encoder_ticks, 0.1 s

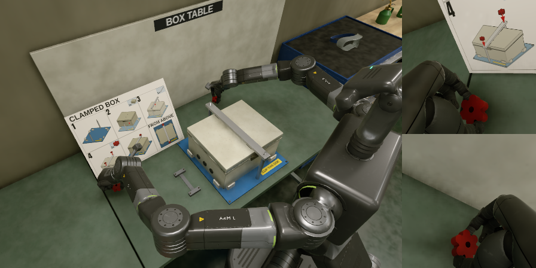R joints 91 32 -107 66 -121 59 -105, 665 -276 43, 0 0 -100, 89 -46 0, 20, tips 15 21 124, 15 68 125, 6 44 71, -10 40 63, -21 39 57. L joints 90 45 -105 65 64 -50 59, 652 389 42, 0 0 -100, -92 -39 0, 20, tips 15 -21 124, 15 -68 125, 6 -44 70, -10 -40 63, -21 -39 56. Torso joints 303. Base. Camera 65 588 943, 41 -52 -75, -77 -63 1
3083,2417,833,2797,672,2722,857,20,15,21,124,15,68,125,6,44,71,-10,40,63,-21,39,57,3072,2560,849,2789,2774,1482,2714,20,15,-21,124,15,-68,125,6,-44,70,-10,-40,63,-21,-39,56,303,0,0,2048

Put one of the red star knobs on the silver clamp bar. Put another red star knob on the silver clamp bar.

3134,2427,829,2822,708,2755,837,5,17,39,120,18,50,120,6,44,68,-10,40,61,-20,39,55,3108,2566,835,2805,2795,1463,2706,5,16,-37,120,17,-53,121,6,-44,67,-10,-40,60,-21,-39,54,302,0,0,2048
